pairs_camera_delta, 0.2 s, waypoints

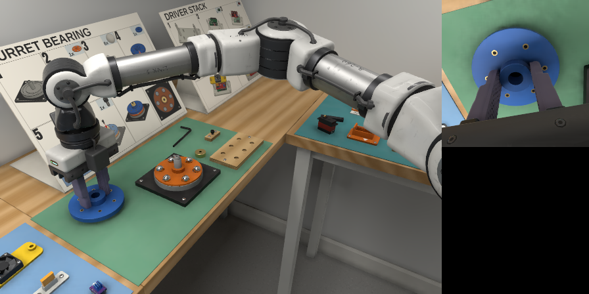R -238 90 654, 0 84 54, 53 -46 71, 35. Base. Camera 453, 0 -85 -53

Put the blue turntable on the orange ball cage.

position x=+5 y=-34 z=-18 rotation rx=+0.0 ry=-0.2 rz=-0.1 grip=-35 | base forward=+0 left=+0 turn_left=+0.0
